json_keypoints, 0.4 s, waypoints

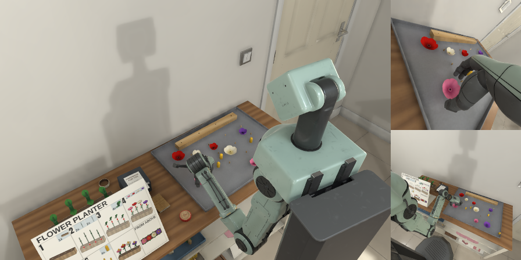R 528 30 45, 0 0 -100, 74 -67 0, 78, tips 19 8 149, 30 104 150, 8 105 150, -13 49 80. Base. Camera -337 438 1215, 68 -30 -67, -41 -91 -1
{"arm": {"points": [528.8, 30.0, 165.3, 492.1, 62.6, 45.4, 564.8, -2.7, 45.2], "thumb": [19.2, 7.8, 148.7], "index": [30.4, 104.5, 150.2], "middle": [8.2, 104.7, 149.9], "ring": [-13.2, 48.7, 80.0]}, "base": [0.0, 0.0, 0.000]}

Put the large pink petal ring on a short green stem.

{"arm": {"points": [528.4, 30.5, 143.8, 492.2, 63.3, 23.7, 565.2, -2.3, 23.9], "thumb": [19.3, 7.4, 148.7], "index": [30.3, 104.3, 150.2], "middle": [8.2, 104.8, 149.8], "ring": [-13.2, 48.9, 79.6]}, "base": [0.0, 0.0, -0.001]}
